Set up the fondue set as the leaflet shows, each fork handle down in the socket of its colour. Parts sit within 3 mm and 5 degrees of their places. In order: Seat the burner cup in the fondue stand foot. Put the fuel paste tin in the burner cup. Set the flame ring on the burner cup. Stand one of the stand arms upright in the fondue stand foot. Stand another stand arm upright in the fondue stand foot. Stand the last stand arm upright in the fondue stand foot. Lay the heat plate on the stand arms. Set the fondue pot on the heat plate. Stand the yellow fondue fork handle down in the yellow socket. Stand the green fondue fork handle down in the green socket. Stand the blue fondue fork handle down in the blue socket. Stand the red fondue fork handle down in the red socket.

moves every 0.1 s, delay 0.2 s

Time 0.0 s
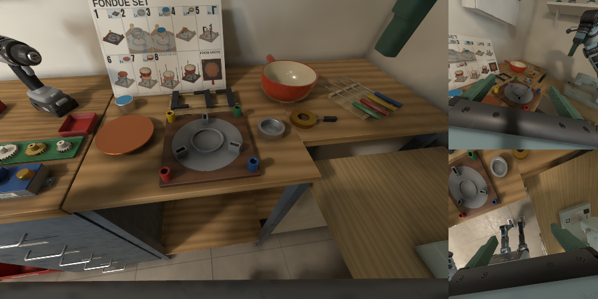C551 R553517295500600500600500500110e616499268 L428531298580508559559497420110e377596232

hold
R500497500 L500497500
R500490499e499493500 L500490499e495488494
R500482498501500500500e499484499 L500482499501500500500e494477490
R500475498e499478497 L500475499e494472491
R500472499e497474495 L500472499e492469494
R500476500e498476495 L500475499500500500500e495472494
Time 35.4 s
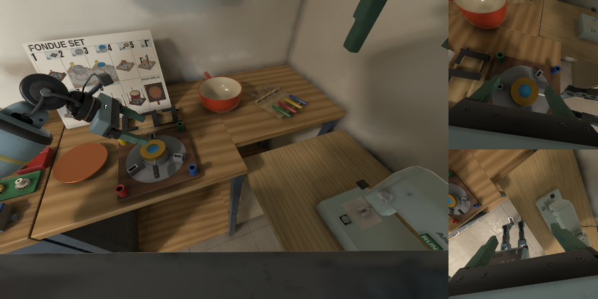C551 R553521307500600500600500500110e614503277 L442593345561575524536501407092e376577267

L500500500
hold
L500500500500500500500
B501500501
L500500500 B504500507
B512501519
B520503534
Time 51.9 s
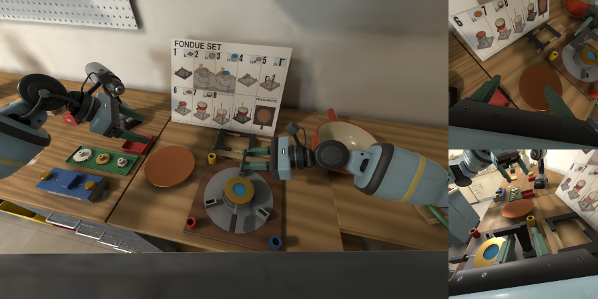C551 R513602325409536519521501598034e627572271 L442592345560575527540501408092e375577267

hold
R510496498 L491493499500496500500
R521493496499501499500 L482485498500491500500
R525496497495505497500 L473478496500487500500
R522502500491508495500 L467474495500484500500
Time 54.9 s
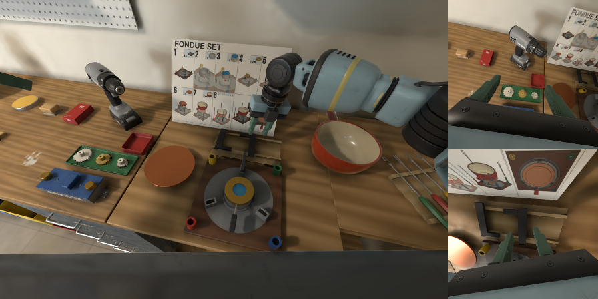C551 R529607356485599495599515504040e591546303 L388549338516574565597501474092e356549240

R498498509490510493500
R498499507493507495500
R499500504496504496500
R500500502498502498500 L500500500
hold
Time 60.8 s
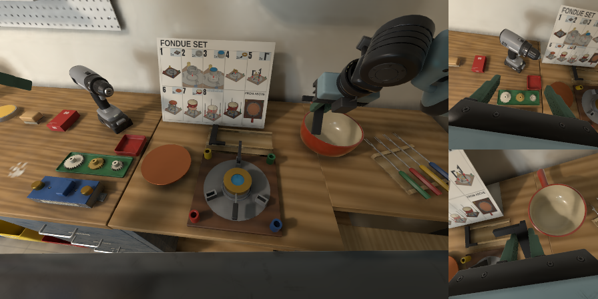C551 R565575347502586551599503490021e628530276 L388549338516574565597501474092e356549240

B478536445
B478537443
B478538442
B477538442
B477537443
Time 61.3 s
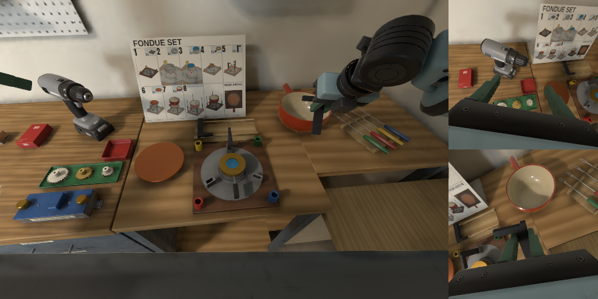C551 R565575348502586551599503490021e628530276 L388549338516574565597501474092e356549240

B478536444
B480534447
B481532451
B482529455
B484526459
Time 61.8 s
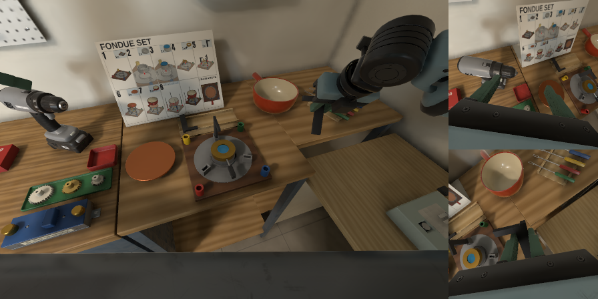C551 R565575348502586551599503490021e628530276 L388549338517574565597501474092e356549241

B486523465
B488519471
B490514477
B493510484
B497505492
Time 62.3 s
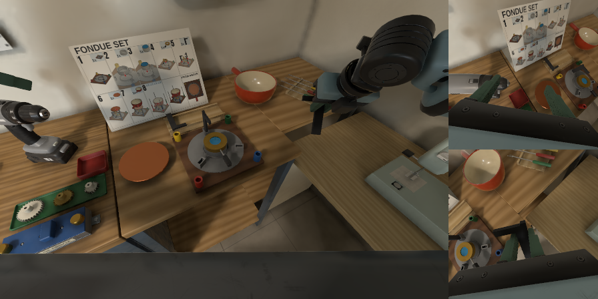C551 R565575348502586551599503490021e628530276 L388549338517574565597501474092e357549240

hold
hold
hold
hold
hold
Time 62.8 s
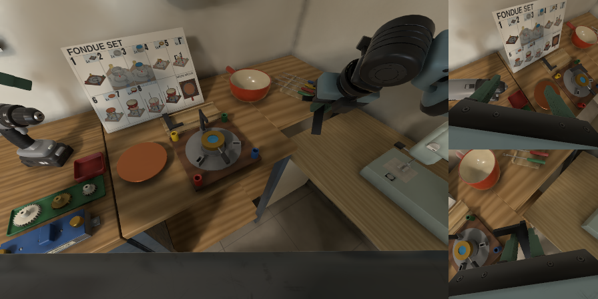C551 R565575347502586551599503490021e628530276 L388549338517574565597501474092e356549240

hold
hold
R493509503502498498500
R484518507504495496500
R475525511506492495500
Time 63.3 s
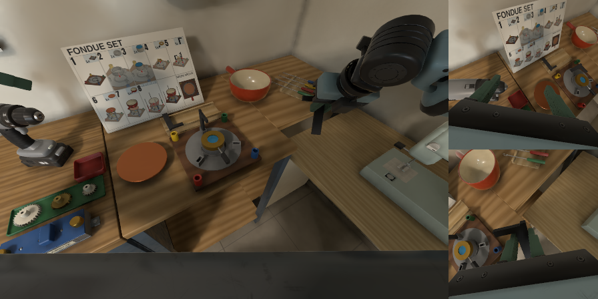C551 R565575347502586551599503490021e628530276 L388549338517574565597501474092e356549240

R468527513509491495500
R462524514511490496500
R457519514513490497500e475511523
R455514513515492499500e474511522
R455509511516493500500e474514520
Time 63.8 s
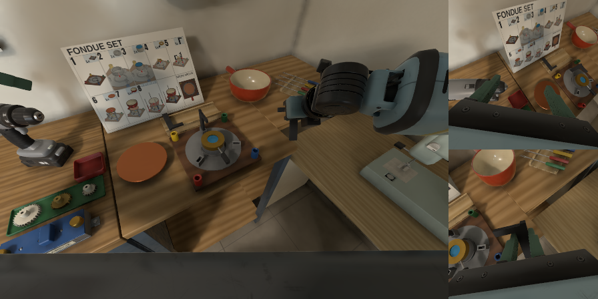C551 R551588354501578562600495504021e619536286 L388549338516574565597501474092e356549240

R456505508516494501500e474516518
R458501505516495503500e475517515
R461498501516498504500e474518514
R465496498517500505500e474518512
R471496495516503505500e473519511
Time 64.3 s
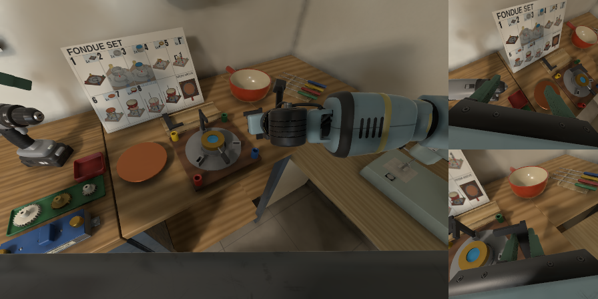C551 R526593359492557582599493515021e604544297 L388549338517574565597501474092e356549240

R478496492515506505500e473519509
R486502489512508504500e475518507
R493504489510508504500
R498505492507507503500
R500503494504505501500
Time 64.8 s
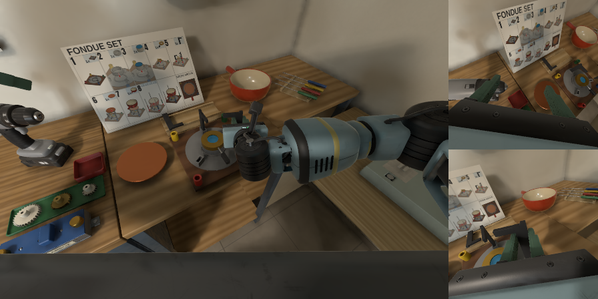C551 R512592356495531595600498506021e590554302 L388549338517574565597501474092e356549240

R500501497502503500500
hold
hold
hold
hold
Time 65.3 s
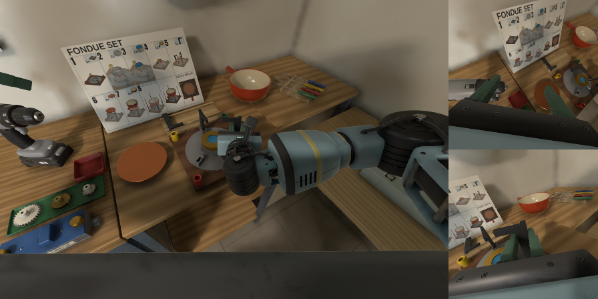C551 R511593353502523597600500498021e585559303 L388549338517574565597501474092e356549240

R501505501499500500500
R502509502498501500500
R502510502
R501509501
R500510500
R499511499
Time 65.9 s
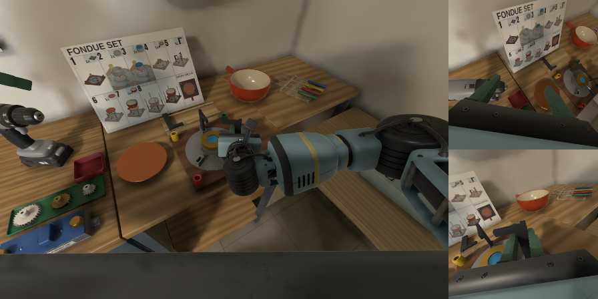C551 R512597354503525597600500497021e585561303 L388549338517574565597501474092e356549240

R499512499e498504500
R500510499e499502500
R500505499e500501499
R500502499e501501499
Re501500500
